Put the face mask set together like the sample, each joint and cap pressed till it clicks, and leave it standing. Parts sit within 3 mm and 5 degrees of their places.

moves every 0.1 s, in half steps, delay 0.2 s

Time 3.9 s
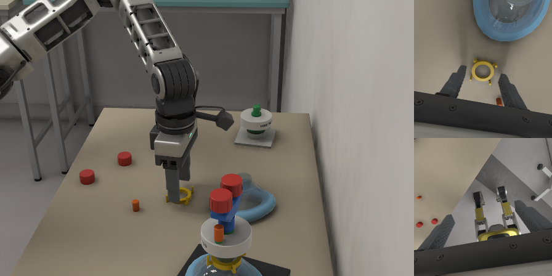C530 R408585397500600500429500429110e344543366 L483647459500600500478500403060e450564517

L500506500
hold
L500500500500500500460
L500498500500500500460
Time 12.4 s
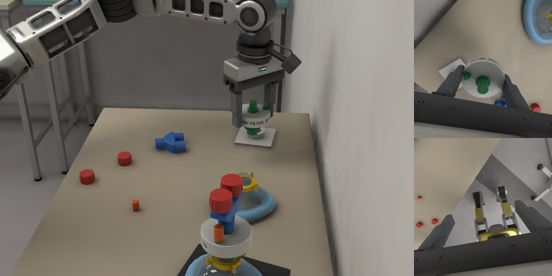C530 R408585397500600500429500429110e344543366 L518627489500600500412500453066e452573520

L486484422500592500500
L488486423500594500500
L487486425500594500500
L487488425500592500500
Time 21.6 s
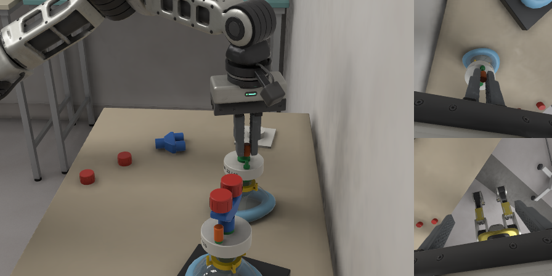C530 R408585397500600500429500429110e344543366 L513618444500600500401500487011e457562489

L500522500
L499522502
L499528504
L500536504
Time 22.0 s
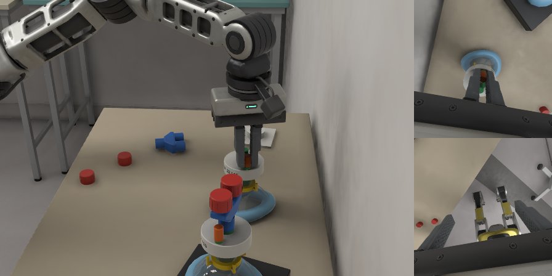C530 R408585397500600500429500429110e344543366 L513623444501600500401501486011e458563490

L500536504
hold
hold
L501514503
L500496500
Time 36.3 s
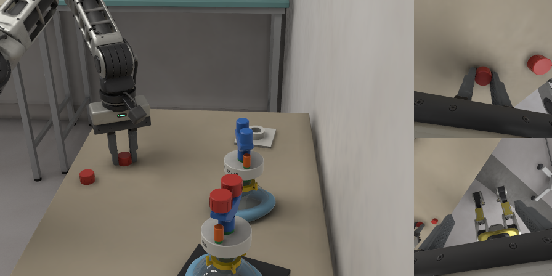C530 R408585397500600500429500429110e344543366 L453650490500600500406500467027e419567546

L557432466500506500500
L568434459500508500500
L569438457500508500500
L561448461500506500500
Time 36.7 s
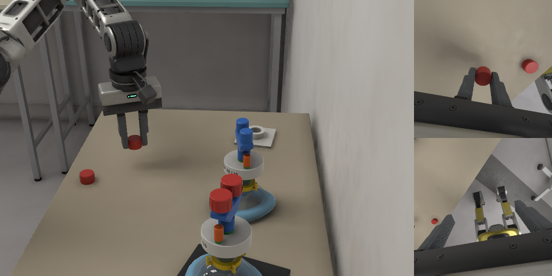C530 R408585397500600500429500429110e344543366 L462636485500600500404500471027e424569545

L556458465500506500500
L553462471e551516461
L553464473500504500500e527464457
L552462468501506498500e514432450
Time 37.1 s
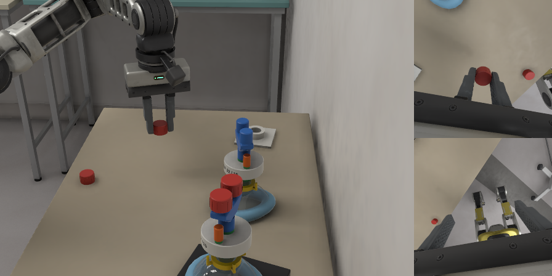C530 R408585397500600500429500429110e344543366 L475624476500600500403500476027e439578538

L556460463499506497500e513432441
L565456458498506499500e518440430
L575454453500508500500
L580454451501508498500
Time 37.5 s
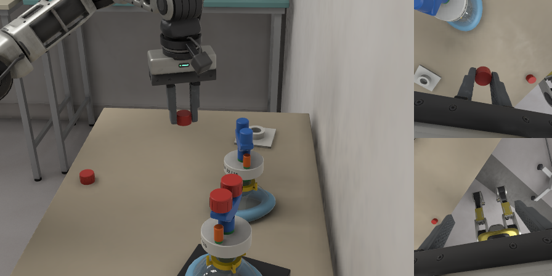C530 R408585397500600500429500429110e344543366 L487616470499600501402500479027e444567527

L578458452499508497500
L568472459498506499500
L552486468500504500500
L529500485501502498500
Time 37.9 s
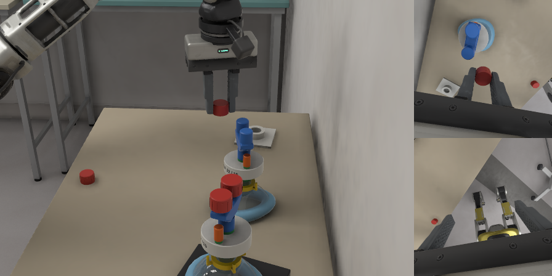C530 R408585397500600500429500429110e344543366 L502607461499600500401499485027e450558507

L510506497
L501506503
hold
hold
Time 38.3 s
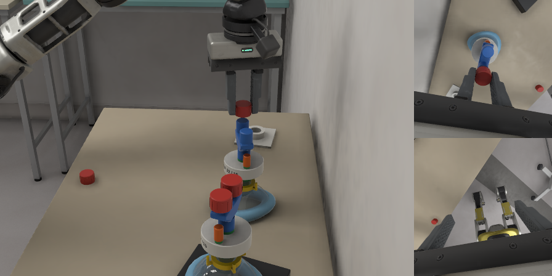C530 R408585397500600500429500429110e344543366 L511605455500600500401500488027e453558497

hold
hold
L500506500
L498516499
L500528500
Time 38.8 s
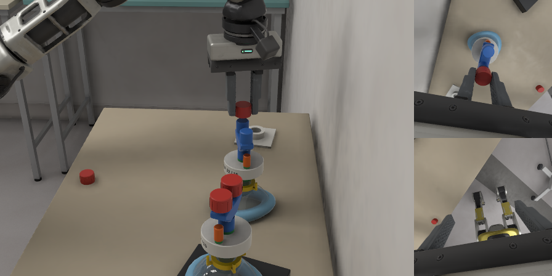C530 R408585397500600500429500429110e344543366 L511605455500600500401500487027e453558497

L500532500
L501530498
L501526496
L500526496
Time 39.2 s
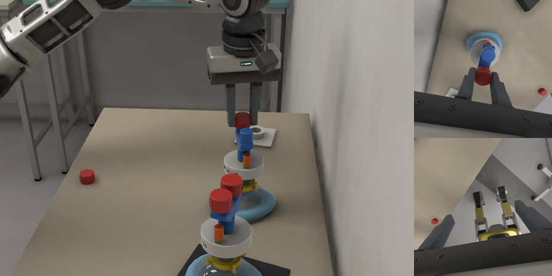C530 R408585397500600500429500429110e344543366 L511610455500600500401500487027e454560499

L500536496
L501536496
hold
L501534498
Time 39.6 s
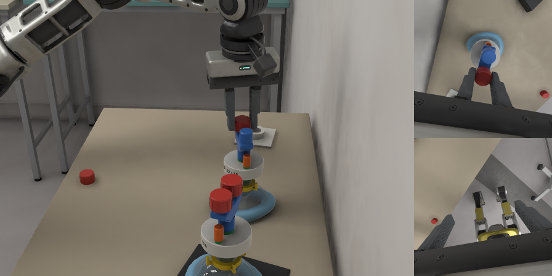C530 R407584397500600500429500429110e344543366 L511612455502600500401502487027e454560499

hold
L501528498
L500512500
L499496502500500504500
L499492502
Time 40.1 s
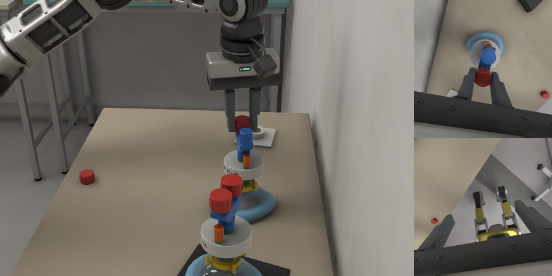C530 R407585397500600500429500429110e344543366 L511612455501600500401501487027e454560499

hold
hold
hold
L500504500
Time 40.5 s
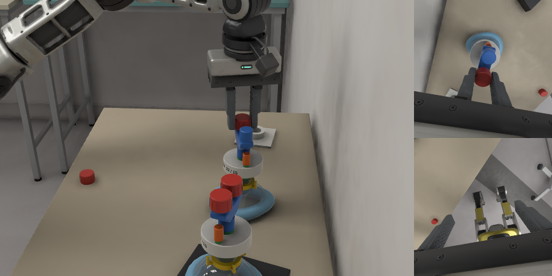C530 R408585397500600500429500429110e344543366 L511611455499600500401500487027e454560499

L500506500500500500519
L500506500
hold
hold
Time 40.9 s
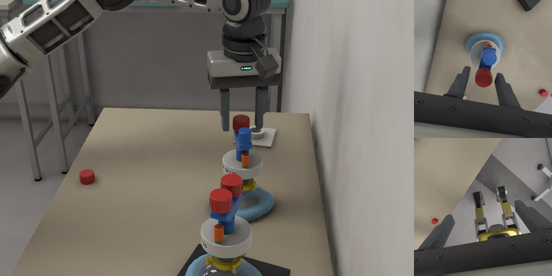C530 R408585397500600500429500429110e344543366 L511612455500600500401500487046e454560499

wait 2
L500472500500496500500
L495442502501490503500
L475428505501482503500
L451436512503476503500
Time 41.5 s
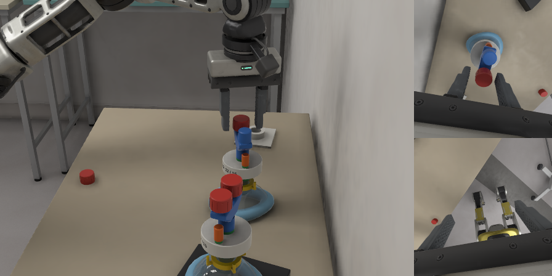C530 R408585397500600500429500429110e344543366 L511610455499600500401499486046e454560499

L427464520504472506500
L410498524504470506500
L407524525504470506500
L408538524504470506500
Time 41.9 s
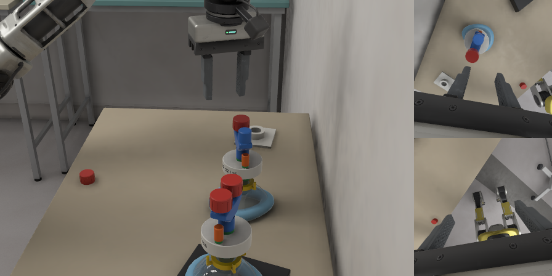C530 R408585397500600500429500429110e344543366 L501597458496600502405497469046e449554503

L411546522504470506500
L411552522506470507500
L413556521507470505500
L418560521507470505500
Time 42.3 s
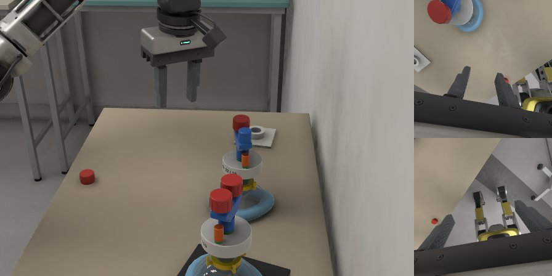C530 R408585397500600500429500429110e344543366 L483603462493600503413496451046e443557519

L420562521506470507500e484528543
L420562519506470507500
L420564519507470505500
L422566520508470503500
